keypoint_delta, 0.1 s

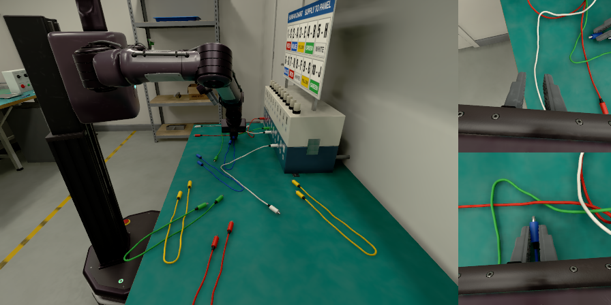R 13 432 1004, 0 82 57, 100 0 1, 11. L -81 311 1213, 55 82 -18, -32 0 -95, 24. Base. Camera 449, -1 46 89, 100 2 0

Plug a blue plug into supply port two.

R500489500512500500490500500 L500500500 B500500500
